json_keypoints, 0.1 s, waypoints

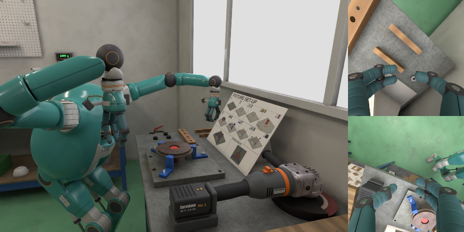R 405 -367 221, 0 0 -100, -82 57 0, 37, tips 0 -28 145, 12 27 146, -12 27 146. L 617 368 82, -1 -3 -100, 40 91 -3, 32, tips 0 25 130, 12 -24 131, -12 -24 131. Base. Camera 730 -902 455, -26 93 -26, 96 27 -1
{"right": {"points": [404.7, -366.8, 340.7, 428.3, -383.8, 220.8, 381.2, -350.9, 220.6], "thumb": [0.0, -27.6, 145.3], "index": [11.5, 26.9, 146.1], "middle": [-11.5, 26.9, 146.3]}, "left": {"points": [618.7, 372.1, 201.5, 627.5, 392.1, 80.7, 606.6, 344.7, 82.4], "thumb": [0.0, 24.8, 129.5], "index": [11.5, -24.2, 130.9], "middle": [-11.5, -24.2, 130.9]}, "base": [0.0, 0.0, 0.000]}

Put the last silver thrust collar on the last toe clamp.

{"right": {"points": [405.1, -367.7, 340.6, 429.1, -383.9, 220.7, 381.7, -351.6, 220.5], "thumb": [0.0, -27.0, 145.4], "index": [11.5, 26.8, 145.9], "middle": [-11.5, 26.2, 145.9]}, "left": {"points": [670.1, 394.8, 166.0, 672.1, 419.1, 45.7, 668.4, 367.4, 46.4], "thumb": [0.0, 24.8, 129.4], "index": [11.5, -24.3, 130.8], "middle": [-11.5, -24.3, 130.8]}, "base": [0.1, -0.1, 0.000]}
